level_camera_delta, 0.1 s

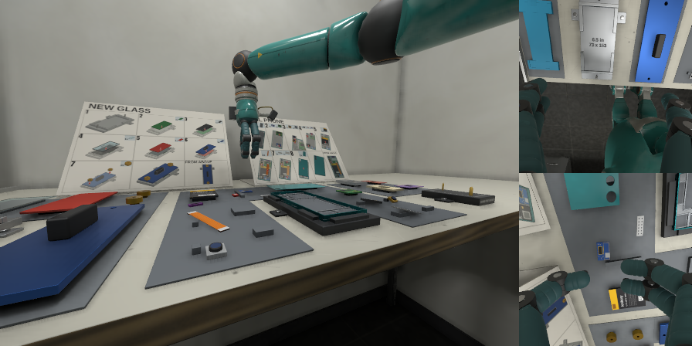R -33 -1 465, 1 100 0, 25 0 -97, 31, tips 0 -25 129, 12 23 130, -12 23 130. L -302 -125 85, 0 100 0, 93 0 36, 126, tips 0 75 145, 12 -74 147, -12 -74 147. Base. Camera 90, 0 8 100, 100 0 0

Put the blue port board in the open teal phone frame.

R501522499500499500499t500500500i500499500m500499500 L500500500 B500500500
